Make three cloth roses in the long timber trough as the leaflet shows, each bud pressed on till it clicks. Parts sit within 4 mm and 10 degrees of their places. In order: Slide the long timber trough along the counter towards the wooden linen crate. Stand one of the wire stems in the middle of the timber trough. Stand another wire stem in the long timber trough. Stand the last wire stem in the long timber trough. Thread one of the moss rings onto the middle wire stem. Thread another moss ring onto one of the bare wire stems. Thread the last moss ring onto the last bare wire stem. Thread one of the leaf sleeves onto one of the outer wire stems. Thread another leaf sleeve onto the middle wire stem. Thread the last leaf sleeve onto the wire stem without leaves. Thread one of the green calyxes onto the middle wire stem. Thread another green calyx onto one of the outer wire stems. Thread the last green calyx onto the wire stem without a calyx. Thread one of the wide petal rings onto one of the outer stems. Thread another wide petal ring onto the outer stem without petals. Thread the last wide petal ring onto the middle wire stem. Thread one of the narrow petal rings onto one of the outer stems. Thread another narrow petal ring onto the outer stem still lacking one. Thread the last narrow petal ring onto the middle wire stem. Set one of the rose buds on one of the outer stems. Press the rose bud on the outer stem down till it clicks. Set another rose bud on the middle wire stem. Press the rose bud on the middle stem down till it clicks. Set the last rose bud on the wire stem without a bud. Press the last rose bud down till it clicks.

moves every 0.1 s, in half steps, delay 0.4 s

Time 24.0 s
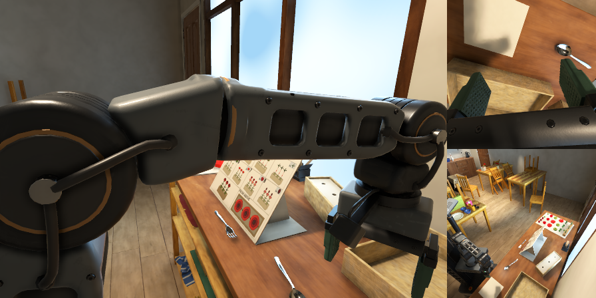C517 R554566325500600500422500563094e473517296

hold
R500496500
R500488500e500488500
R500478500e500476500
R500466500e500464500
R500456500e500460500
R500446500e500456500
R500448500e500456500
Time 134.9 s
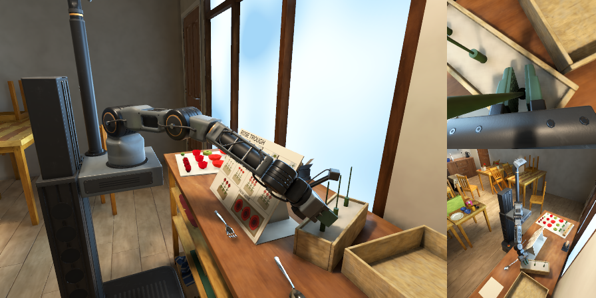C517 R577600409576564504505501400013e471541451

hold
hold
hold
hold
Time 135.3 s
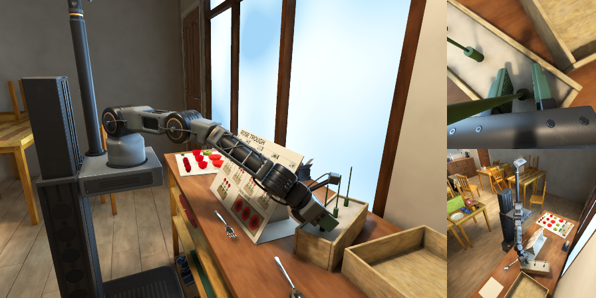C517 R577602409576564504505500400032e472542452

R478490499
R457476498
R446456497
R450444499499496502536
R462416501499492502500
R476390502501488503500
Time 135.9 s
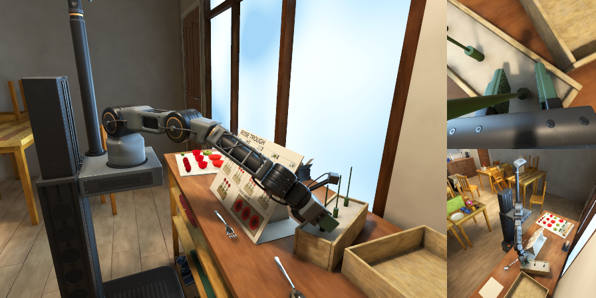C517 R575600409577564504505500400036e470533451

R488370505501486503500
R494366506500486504500
R496364519500484504500
R493370535500482504500
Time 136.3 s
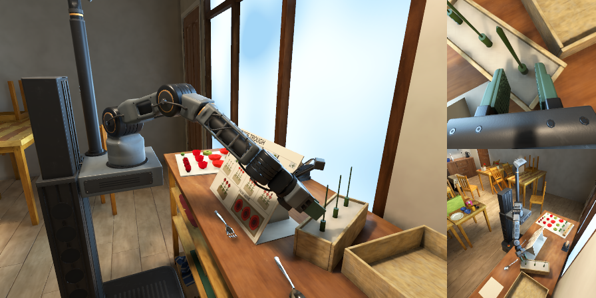C517 R566586409576564506508500400036e464516452

R485390565501480503500
R478412594501480503500
R472442618498480503500
R469468630498482503500
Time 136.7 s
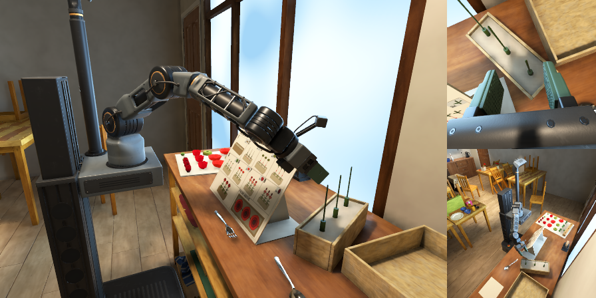C517 R564558411574566514519500402064e460505455

R468488636501484503500
R467498638501484503500
R465502637498484503500
R465502637498484503500
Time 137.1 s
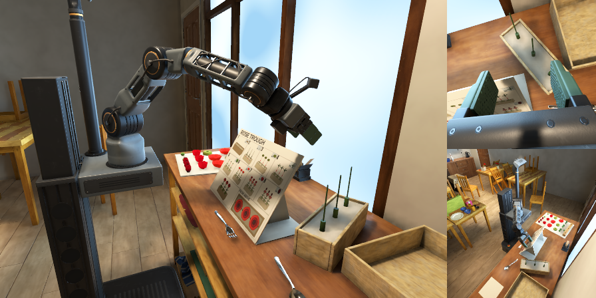C517 R559542431570568523532499405072e453489466

R466502635501486503500
R466504635501486503500
R466502635498484503500
R466502635498484503500
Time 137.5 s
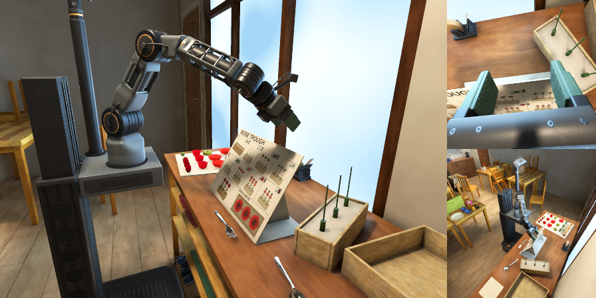C517 R552541459566569530542499409072e444479479

R466502635501484503500
R467504633501484503500
R467508633499486502500
R468516632499486502500
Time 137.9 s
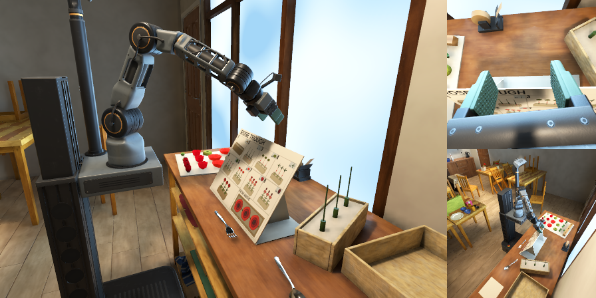C517 R545541488561571536551499414072e436473489

R466528631499484502500
R468538627498484503500
R470550624498484503500
R471560619499484502500
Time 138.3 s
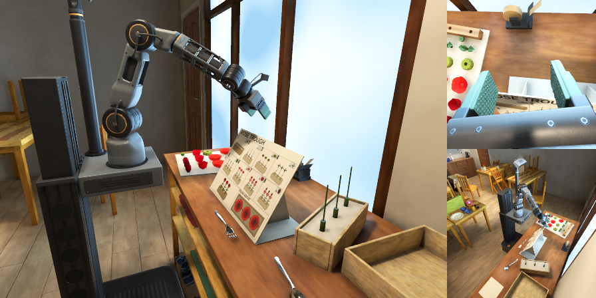C517 R538542516556572541560500420072e432471496

R472570613499484502500
R472576609499484502500
R473580607499486502500
R475582603499486502500
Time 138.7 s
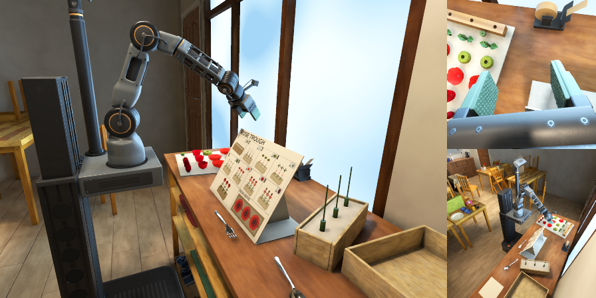C517 R532551543550573546568500427072e435473503

R476584606499486502500
R477584604499486502500
R476584606499484502500
R474584605499484502500
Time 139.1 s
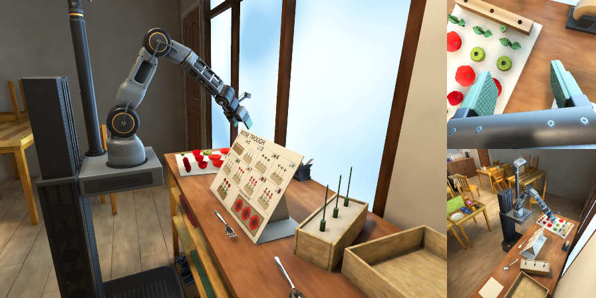C517 R525567566544574551576500435072e443479513

R476584606497486501500
R478582603497486501500
R479576592500486500500
R484570576500490500500
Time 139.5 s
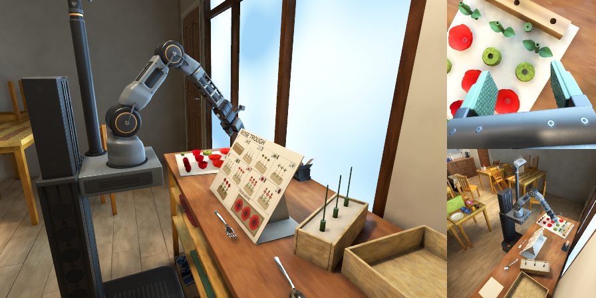C517 R520585588537576554582500443072e451490527

R490558554500494500500
R494544534500496500500
R501524514
hold
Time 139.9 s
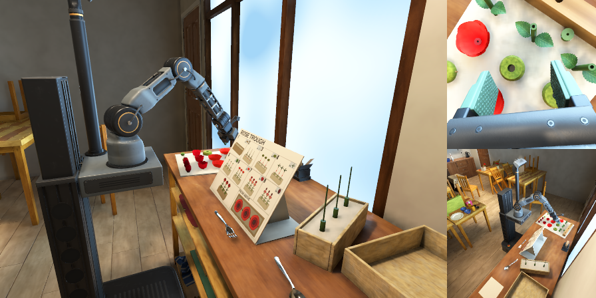C517 R514601608531577556587500452072e455504540

R502500501
hold
hold
R502504501
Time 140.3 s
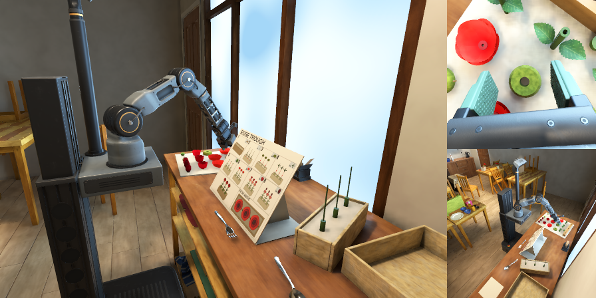C517 R513609614530577557589500454072e456509544

R501508503
R500510504
R498510503
R499510502
R500512500
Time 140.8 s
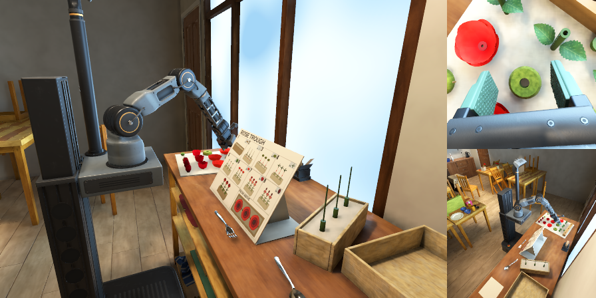C517 R513610614530577557589500454072e456510544

R502512501
R500510500
R500510500
R498512499
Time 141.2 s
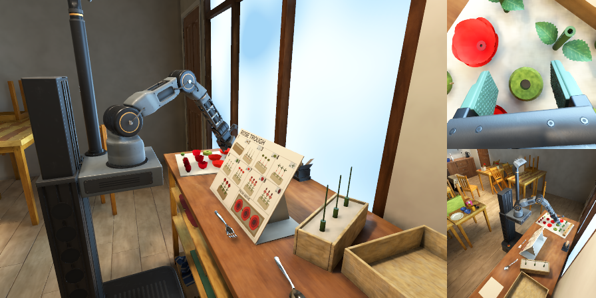C517 R513612615530577557589500454072e456511545

R500512500
R500510500
R501510498
R501510498
